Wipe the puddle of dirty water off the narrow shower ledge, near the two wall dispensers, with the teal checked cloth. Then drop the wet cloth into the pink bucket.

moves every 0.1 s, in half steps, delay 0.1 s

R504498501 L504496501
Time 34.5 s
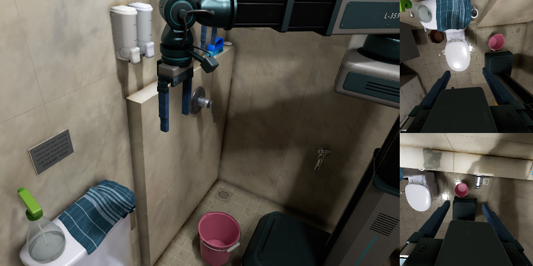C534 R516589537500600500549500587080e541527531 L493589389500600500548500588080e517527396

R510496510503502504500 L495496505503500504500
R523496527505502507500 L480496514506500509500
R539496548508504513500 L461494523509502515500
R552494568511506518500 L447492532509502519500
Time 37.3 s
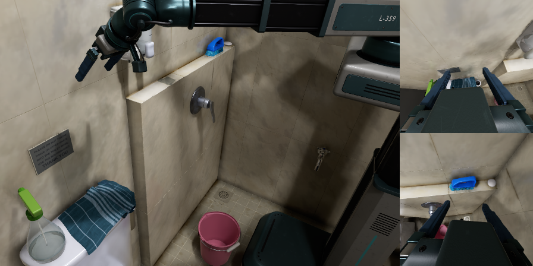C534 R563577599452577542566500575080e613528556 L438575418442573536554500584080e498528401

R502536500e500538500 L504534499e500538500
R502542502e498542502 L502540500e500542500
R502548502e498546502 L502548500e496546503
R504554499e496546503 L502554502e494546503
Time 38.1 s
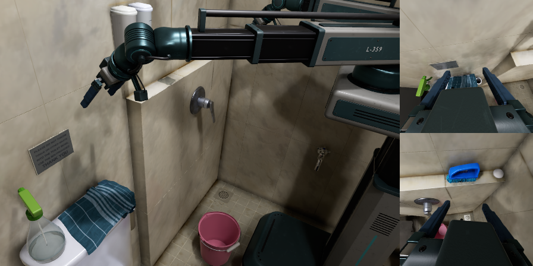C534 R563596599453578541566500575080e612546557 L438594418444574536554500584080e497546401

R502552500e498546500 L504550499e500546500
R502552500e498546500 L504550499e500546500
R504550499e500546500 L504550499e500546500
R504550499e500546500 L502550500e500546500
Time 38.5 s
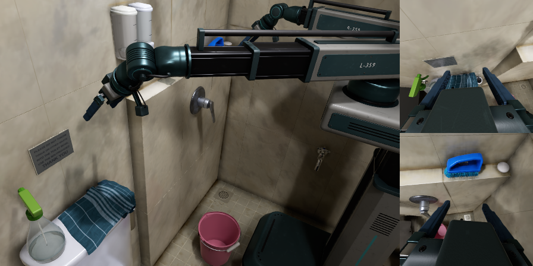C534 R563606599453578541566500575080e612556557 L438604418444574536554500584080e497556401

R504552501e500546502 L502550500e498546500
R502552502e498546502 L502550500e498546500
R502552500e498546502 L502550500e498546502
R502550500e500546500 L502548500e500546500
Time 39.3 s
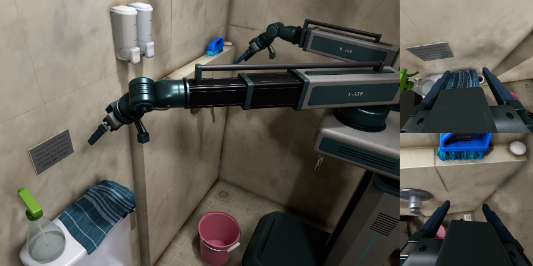C534 R563626599453578541566500575080e612576557 L438624418444574536554500584080e497576401

R502550500e500546500 L502548500e500546500
R502550500e500546500 L502548500e500546500
R504550499e500546500 L502548500e500546500
R504552501e498546502 L502550500e498546500
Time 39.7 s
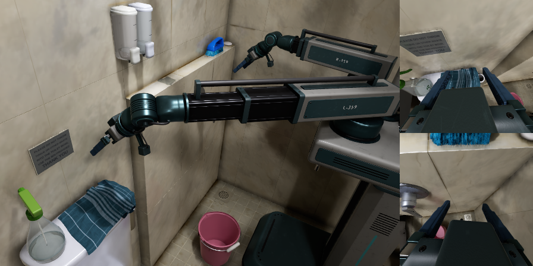C534 R563636599453578541566500575080e612586557 L438634418443574536554500584080e498586401

R502552502e498546502 L502550500e498546500
R502550500e498546500 L502548500e500546500
R502550500e500546500 L502550500e500546500
R502552500e498546500 L504550499e500546500
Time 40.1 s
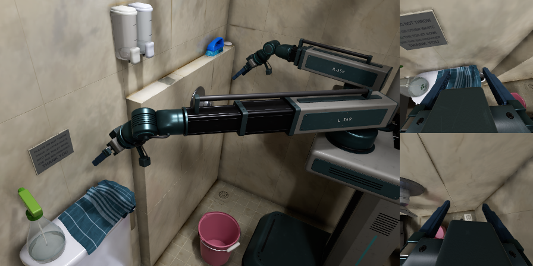C534 R564646599453578541566500575080e612596557 L438644418443574536554500584080e497596401

R502550500e498546500 L502550500e500546500
R502552500e498546500 L502550500e500546500
R502552500e498546500 L502550500e498546500
R502550500e500546500 L502548502e500546500
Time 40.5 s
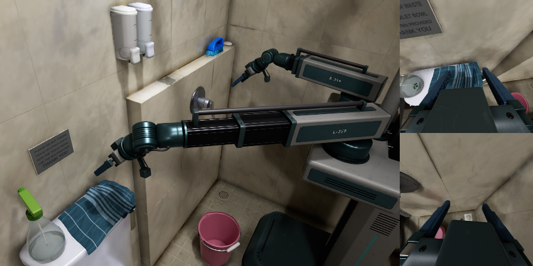C534 R563656599453578541566500575080e612606557 L438654418444574536554500584080e497606401

R502550500e500546500 L502548502e500546500
R502548500e500546500 L502546500e500546500
R502544500e502546500 L502544500e502546498
R502538500e505544495 L502536500e506544497
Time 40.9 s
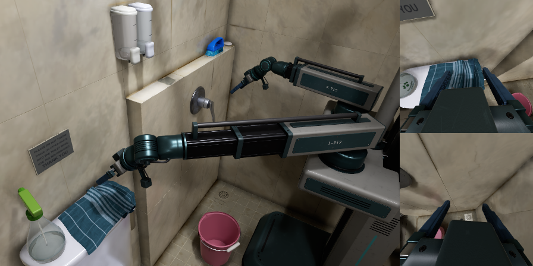C534 R563666599452578541566500575080e612616557 L438664418443574536554500584080e498616401

R502530502e504536497 L502528500e504536497
R502520502e502524500 L502518500e502524500
R502510500e500514500 L502510500e500514500
R502504500e500506500
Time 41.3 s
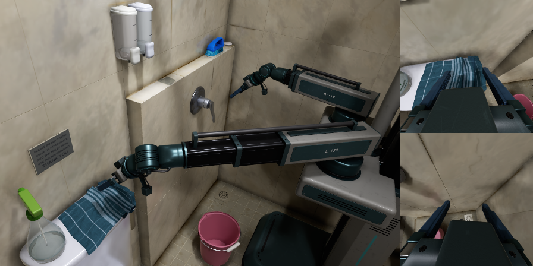C534 R563672599451577542566500575080e613624556 L438670418442573536554500584080e498624401

hold
hold
R502500500 L502500500
R502510500e502514500 L502510500e500514500
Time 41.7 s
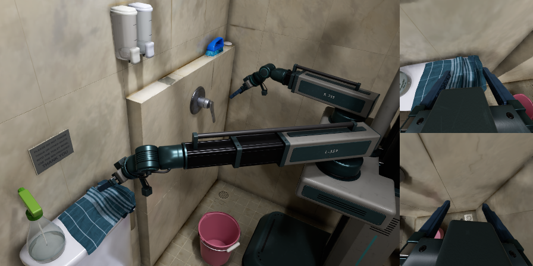C534 R563673599452577542566500575080e613624556 L438670418442573536554500584080e498624401

R502528500e500530500 L502526500e500530500
R502544500e498542500 L502542500e498542502
R502552500e496546503 L502550500e498546502
R502550500e498546502 L502550502e498546502
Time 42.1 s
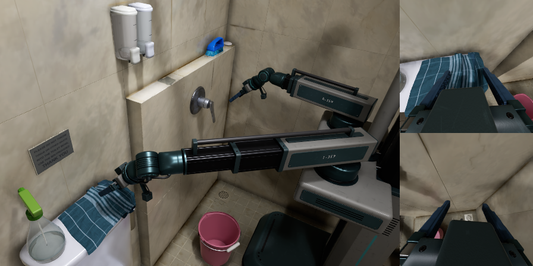C534 R564679599452577542566500575080e612630556 L438677418443573536554500584080e498630401

R502542500e502546498 L502542502e502546500
R502526500e504532497 L502526500e502532500
hold
hold
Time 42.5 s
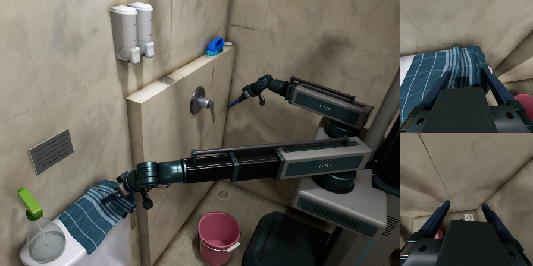C534 R563687599451577542566500575080e613639556 L438685418442573536554500584080e498639401

hold
hold
hold
L502500500500500498500
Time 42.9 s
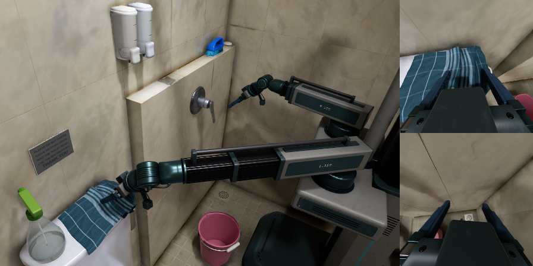C534 R564687599451577542566500575080e613639556 L438685418442573536554500584080e498639401

L502504500499498496500
L502506500497498494500
L502506502497500494500
L502508500497500494500
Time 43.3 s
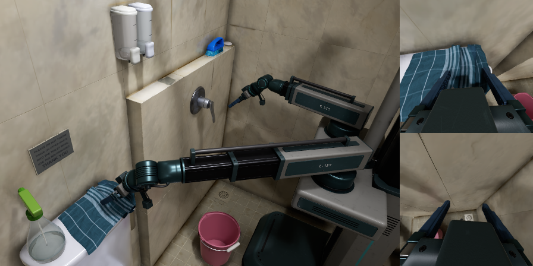C534 R564687599451577542566500575080e613639556 L438686418444575535553500585080e497639401

L502508500495500495500
L502506500495500495500
L502496500500500500500
hold
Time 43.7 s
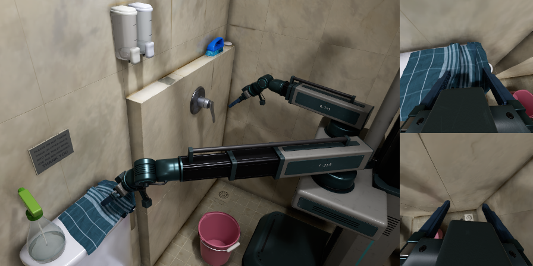C534 R564687599451577542566500575080e613639556 L438687418447578533553501585080e495639403

hold
hold
hold
hold
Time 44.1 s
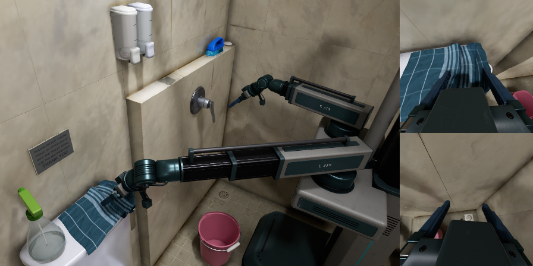C534 R564687599451577542566500575080e613639556 L438687418446577533553500585080e496639402

L500498500500500500460
L500498500500500500460
L502498500500500500490
L502498500502500500490
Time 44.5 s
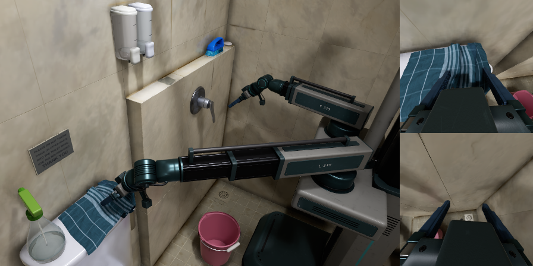C534 R564687599451577542566500575080e613639556 L438687418446577533553500585080e496639402

L502496500502500500490
L500498500500500500490
L502498502500500500460
L502498502500500500460
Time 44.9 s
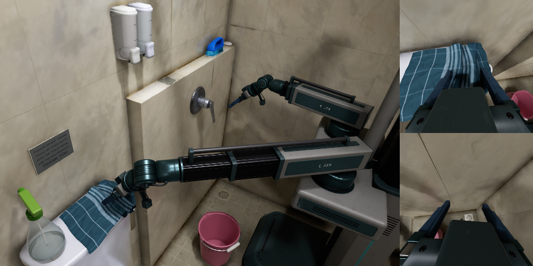C534 R564687599451577542566500575080e613639556 L438687418446577533553500585070e496639402

L502498500502500500490
L500498500500500500490
L500498500500500500460
L502498502500500500490
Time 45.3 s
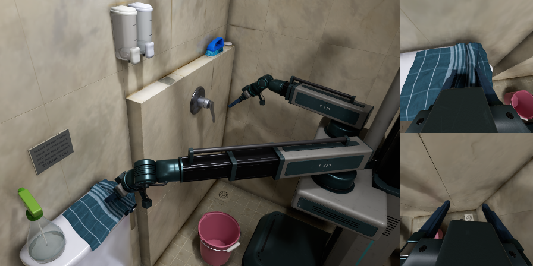C534 R564687599451577542566500575080e613639556 L438687418446577533553500585046e496639402

L502498500502500500490
L502498500502500500490
L502498500500500500490
L502498502500500500490
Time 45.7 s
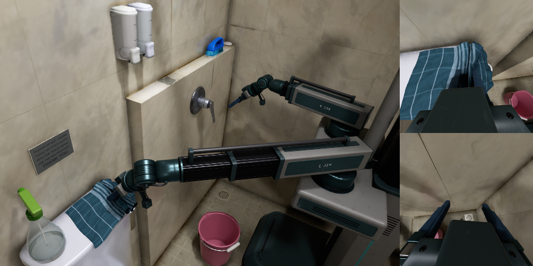C534 R564687599451577542566500575080e613639556 L438687418446577534553500585030e496639402

L500498500500500500490
L500498500500500500490
L500498500500500500490
L502498500500500500490
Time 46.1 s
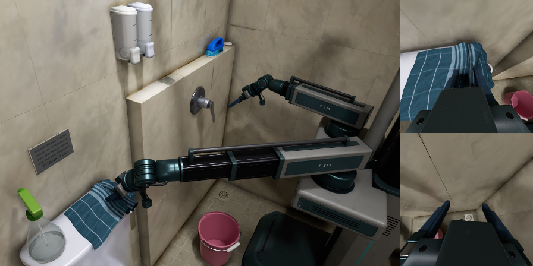C534 R564687599451577542566500575080e613639556 L438687418446577533553500585030e496639402

L502498500500500500490
L502498500500500500490
L500498500502500500490
L502496502502500500493
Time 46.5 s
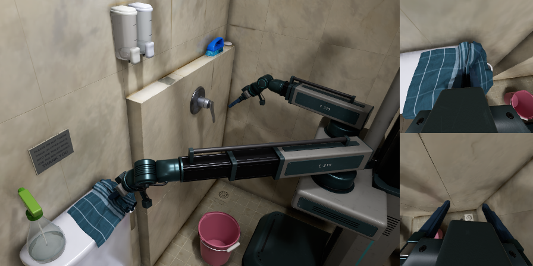C534 R564687599451577542566500575080e613639556 L438687418446577533553500585013e496639402

L502498500500500500494
L502498500500500500494
L500498500500500500491
L500498500500500500495
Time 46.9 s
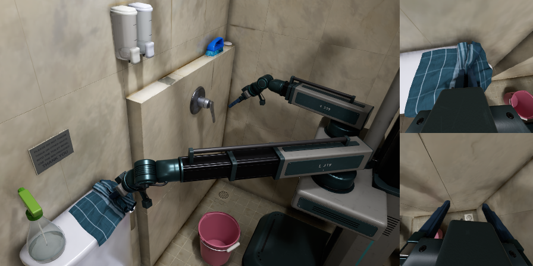C534 R564687599451577542566500575080e613639556 L438687418446577534553500585006e496639402

hold
hold
hold
hold
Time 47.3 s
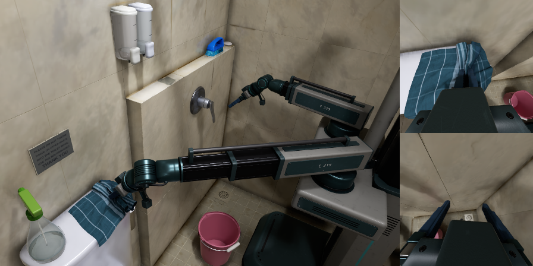C534 R564687599451577542566500575080e613639556 L438687418446577534553500585007e496639402

hold
hold
hold
L502496500
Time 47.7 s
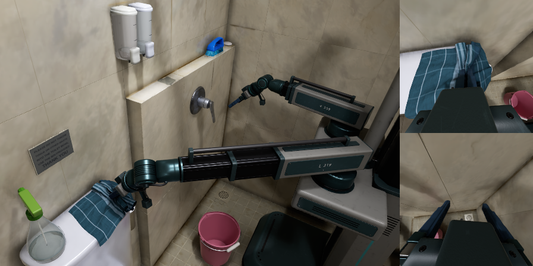C534 R564687599451577542566500575080e613639556 L438687418446577534553500585004e496639402

R502492500 L502492500
R502484500e500486500 L502484500e498486500
R502474500e500476500 L500474502e498476500
R502464500e500468500 L502464502e498468500
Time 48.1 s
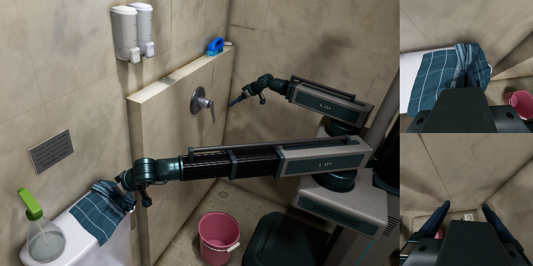C534 R564685599451577542566500575080e613637556 L438686418446577534553500585004e496637402

R502456500e500460500 L502454500e500460500
R502448500e502456498 L502446500e502456498
R502442500e504454497 L502440500e504454497
R502438500e505454495 L502436500e505454495
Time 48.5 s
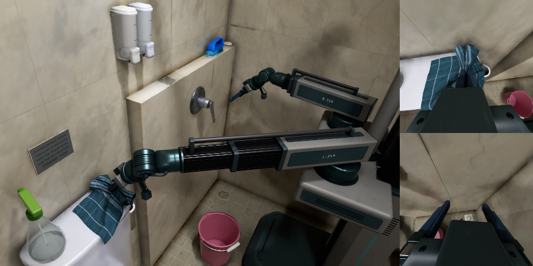C534 R564676599451576542566500575080e613629556 L438677418446577534553500585004e496629402

R502442500e504454497 L502442500e504454497
R500444502e502454500 L502444500e500454498
R500442502e502454500 L502442500e502454498
R502444500e502454498 L502442500e502454498
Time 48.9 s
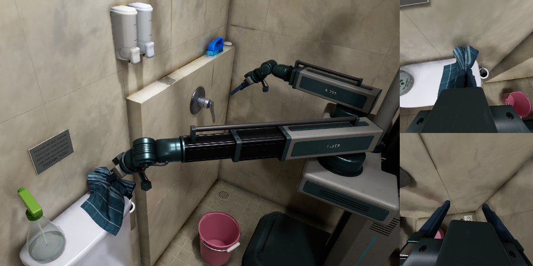C534 R563666599450575543566500575080e613619556 L438666418445576534553500585004e497619402

R504444499e502454498 L502442500e500454500
R502444500e502454500 L502444502e500454500
R502444500e500454500 L502444502e500454500
R502444500e500454500 L502444500e500454500
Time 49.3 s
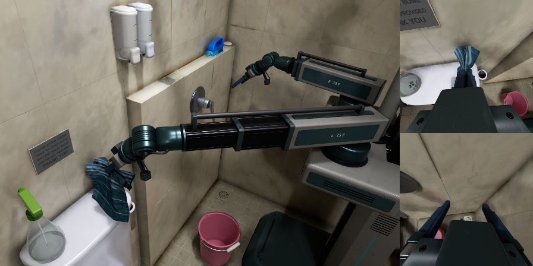C534 R564655599450575543566500575080e613609556 L438656418445576534553500585004e497609402

R502444500e500454500 L502444500e500454498
R502444500e500454500 L502444500e500454498
R502446500e500454500 L502444500e500454500
R502446500e500454500 L502444500e500454500
